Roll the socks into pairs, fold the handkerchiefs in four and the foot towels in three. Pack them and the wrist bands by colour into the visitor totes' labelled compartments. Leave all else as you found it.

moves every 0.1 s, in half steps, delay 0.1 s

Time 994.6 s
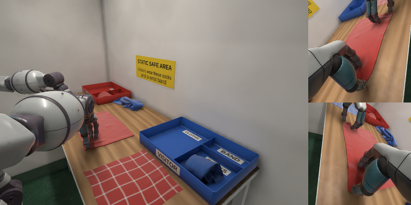C521 R426614418499600500492500600062t521517653i530599655m506599654e426535282 L382614480500600500401500516048t521476653i530408655m506408654e244568499

R502492498500498500500t500502500i500498500m500499500 L502480502t500499500i500502500m500502500
R500486498500496500500t500505500i500495500m500495500 L504460500498502500500t500496500i500505500m500504500
R500480498500494498500t500508500i500492500m500492500 L517446496498506500500t501489498i500507499m500504499
R498480498500492500500t500510500i500495500m500490500 L529448491500510502500t502477495i499514497m500507498
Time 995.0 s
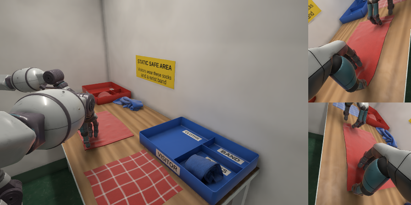C521 R426611418500600500490500599053t522521654i530594655m506594654e427533281 L383607480500600500402500517039t522471653i530413654m506412654e246566501

R500480498500490500500t500504500i500495500m500496500 L552458484500514502500t500501500i500500501m500501500
R500484498500490500500t500504500i500495500m500496500 L571470478500518500500t500501501i500500501m500501500
R500488498500490500500t500504499i500496499m500499500 L582476476498520500500t499511502i500493501m500498501
R500488498500490500500t501516497i500489498m500494499 L584476476500522500500t499505501i500497500
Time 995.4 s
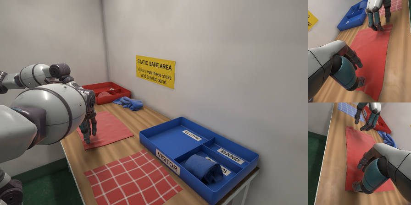C521 R426608417501600500483500599040t522528653i530588654m506588654e429530281 L396600476500600500404500529032t522467652i530415654m506414654e263569505

R498492498500490502500t500500499i500499500m499500500 L584478474500522500500
R498494498500488502500t499496501i500502501m500501501e511488505 L582478474500522500500
R500496498500488500500m500502501 L582480474498522500500
R502494498500488500500 L582482472498522498500
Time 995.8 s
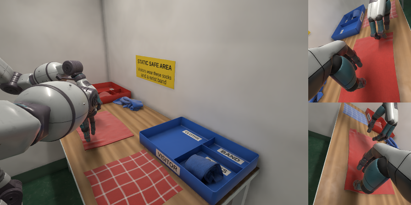C521 R426606417501600500475500597038t521529653i530587655m506588655e430528282 L413596470499600500410499544038t521471653i530413654m506413654e285570506

R498496498500490500500 L581490467500522498500
R500494498500490500500 L579498463500520498500
R498496498500488500500 L579506459500520500500
R500498498500488502500 L578508457500522500500
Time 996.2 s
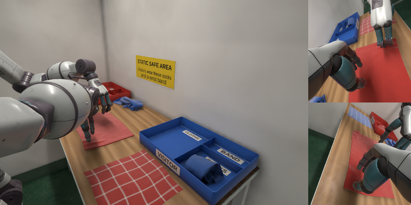C521 R426605416501600500467500594039t521528653i530587655m506588655e431528283 L430595463499600500418499558038t521471653i530413654m506413654e305569503

R500500498500490502500 L578508459500522498500
R500500498500490500500 L578510459498522498500e584492468
R498500498500488500500 L578510459498522498500e587488464
R498502498500488500500 L578508457500522498500
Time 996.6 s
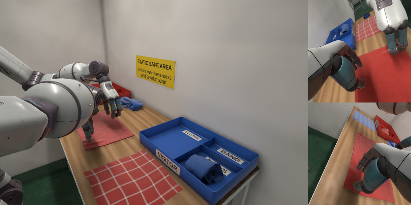C521 R425605416500600500459500591039t521528653i530587655m506588655e432527284 L446597454499600499429500570038t521471653i530413654m506413654e324567497

R498506498500488500500 L574514457500520498500
R498508498500490500500 L568522456500520500500
R500508500500490500500 L555530460500516500500
R500506500500492500500 L543534465500512498500
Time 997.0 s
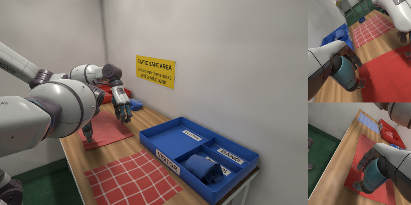C521 R425606416501600500452500588039t521528653i530587655m506588655e433528285 L461601445499600499440500580038t521471653i530413654m506413654e340563489

R498506500498494500500 L530534471500508498500
R498504500498494500500 L521524478500506498500
L509512489
hold
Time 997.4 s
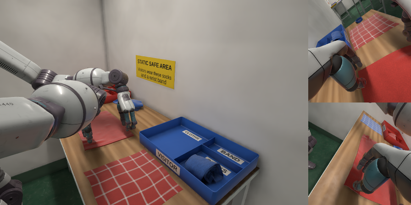C521 R425607416501600499448501586039t521528653i530587655m506588655e433529286 L465607440499600500444500583038t521471653i530413654m506413654e345563485

hold
hold
hold
L500502500
hold
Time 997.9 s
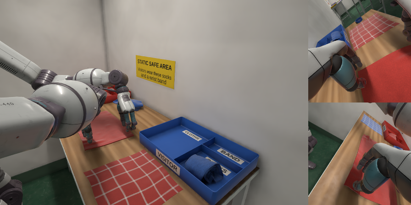C521 R425607416501600499448501586039t521528653i530587655m506588655e433529286 L465607440500600500443500582038t521471653i530413654m506413654e344563485

L500502500
hold
hold
R500506498 L500506500
R500512498 L500514498500502500500
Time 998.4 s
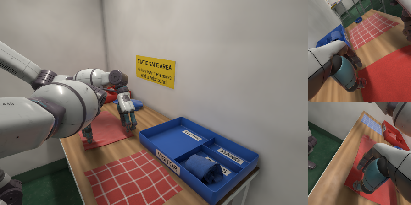C521 R425608416501600499449501586039t521528653i530587655m506588655e433529286 L465607440500600500443500582038t521471653i530413654m506413654e344563485

R498520498502500502500 L500524498
R498524498 L500526498
R498522498 L500520498
R500514500 L500514498502500498500
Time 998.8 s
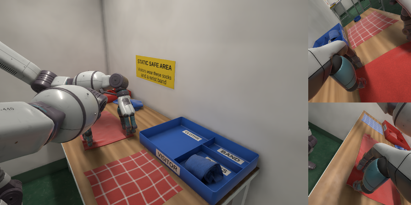C521 R425612415499600500448500586039t521528653i530587655m506588655e432530286 L465612440499600499444500583038t521471653i530413654m506413654e344564483

hold
R500502500
hold
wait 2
R500502500 L500504500
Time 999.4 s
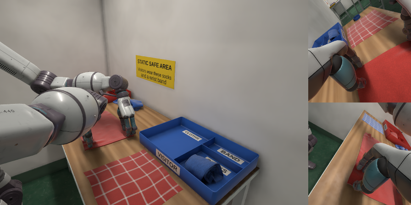C521 R425613415500600500449500586039t521528653i530587655m506588655e432531286 L465613440500600500444500583038t521471653i530413654m506413654e344564483

R500504500 L500506500
R500506500 L498508500
R500506500 L500506500
R500506500 L500506500
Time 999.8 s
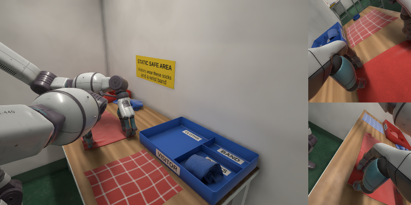C521 R425614415500600500449500586039t521528653i530587655m506588655e432531286 L465614440500600500444500583038t521471653i530413654m506413654e344565483

R500506500 L500506500
R500506500 L500508500
Rt501501500 Li500499500m500499500
Lm500499501
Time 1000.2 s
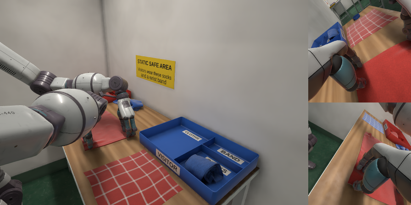C521 R425614415500600500449500586039t521528653i530587655m506587655e432531286 L465615440500600500444500583038t521471653i530413654m506413654e344565483

Ri500501500
Lt500501501
hold
Rt501503500i500499500m500498500 Lt500499500i500500501m500501500
R498504502t500506500i500495500m500495500 L498506504t500496500i500504500m500505500
R498504504m500495500 L497506506t500494500
R497504506t500506500i500495500m500495500 L497506508i500506500m500505500
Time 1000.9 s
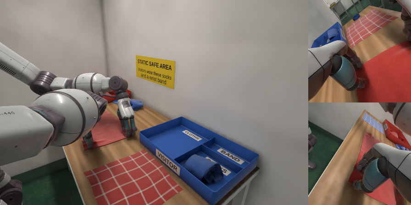C521 R424614415500600500449500586031t521532654i530583655m506583655e432532287 L465615440500600500444500583032t521469653i530416654m506417654e343565483

R497504506t500505500i500495500m500495500 L497506508t500495500m500505500
R497504506t500505500i500495500m500495500 L497506506t500495500i500505500m500505500
R497504506t500505500i500495500m500495500 L495506505t500495500i500506500m500505500
R497506506t500506500i500495500m500495500 L495506505t500495500m500505500
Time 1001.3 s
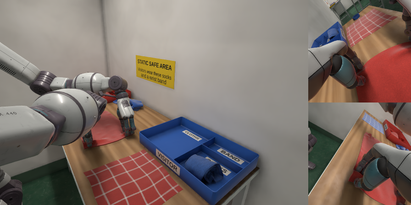C521 R424614417500600500449500586019t521538654i530578655m506577654e432532288 L464615441500600500444500583021t521463654i530422655m506423654e343565484

R497504506t500506500i500495500m500495500 L497506508t500494500i500505500m500505500
R498504504t501506500i500495500m500495500 L497506506t500495500i500506500m500505500
R498506504t501506500i500495500m500495500 L497506506t500494500i500506500m500505500
R498506504t501507499i500494500m500495500 L495506505t500494500i500506500m500505500
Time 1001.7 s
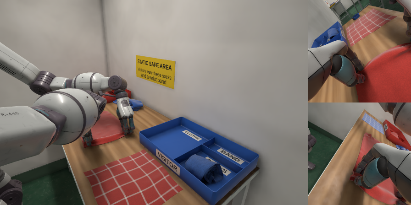C521 R423614418500600500449500586009t521542654i530572655m506571655e432533288 L463615442501600500444500583010t521458654i530428655m506428655e342565484

R497506506t501502499i500494500m500495500 L495508507t500493500i500506500m500506500
R497506506i500492499m500495500 L495508507t500497499i500507499m500502499
R497504506i500493499m500494499 L495508507i500508499
Ri500493499m500494500 L497508506t500493498i500505499m500504498
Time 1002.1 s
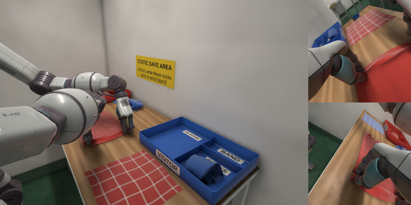C521 R422614419500600500449500586003t521542654i530565655m506566655e432534289 L463614443501600500444500583007t522458654i530433656m506428655e341565485

R500506502t501503499i500496499m500497500 Lt501482495i500510496m500508497
Rt502516496i500492497m500497498 Lt502470489i499516492m501512495
Rt503529490i499485493m501493495 Lt503463485i499522489m501514494
Rt505538485i499480490m501490494
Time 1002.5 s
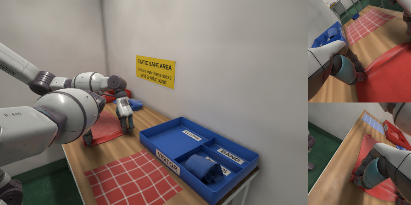C521 R422614419500600500448500586001t521541654i530561654m506562654e432534290 L462615444501600500444500583003t522454654i529433655m506429656e341565485

hold
hold
hold
R500498502 L500498504498500500500
